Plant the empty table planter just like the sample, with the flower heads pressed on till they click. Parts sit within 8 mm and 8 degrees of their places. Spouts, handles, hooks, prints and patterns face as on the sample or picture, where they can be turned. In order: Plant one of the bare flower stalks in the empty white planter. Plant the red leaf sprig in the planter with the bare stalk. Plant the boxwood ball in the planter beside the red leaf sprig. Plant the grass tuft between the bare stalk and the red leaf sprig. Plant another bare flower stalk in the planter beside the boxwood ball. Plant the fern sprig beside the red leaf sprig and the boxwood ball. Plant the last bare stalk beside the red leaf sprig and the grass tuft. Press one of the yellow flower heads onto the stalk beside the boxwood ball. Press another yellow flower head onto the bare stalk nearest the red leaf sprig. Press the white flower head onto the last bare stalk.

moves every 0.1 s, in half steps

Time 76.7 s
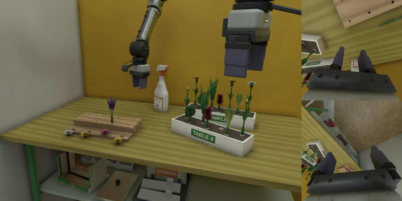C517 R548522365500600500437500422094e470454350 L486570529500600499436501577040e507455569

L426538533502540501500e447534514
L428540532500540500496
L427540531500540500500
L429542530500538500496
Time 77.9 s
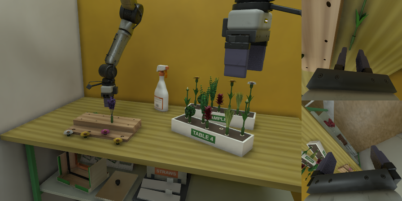C517 R548522365500600500437500422094e471455350 L446598546500600500512500599028e475480567

L492532502500512500500
L499516502
L500506500500502500500
hold
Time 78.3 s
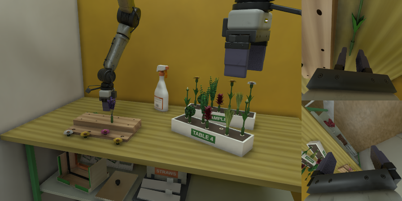C517 R548522365500600500437500422094e470455350 L444604547500600500520500598028e472484565

hold
hold
L502514501
L502530501
L501542498500498500500
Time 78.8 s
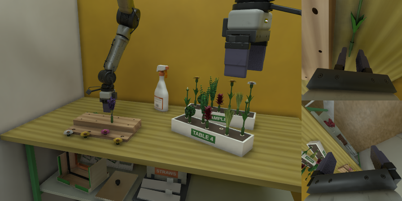C517 R548522365500600500437500422094e470455350 L444607547500600500520500598028e471486564

L501542498500498500497
L502536501
L502526501502500501496
L500514500
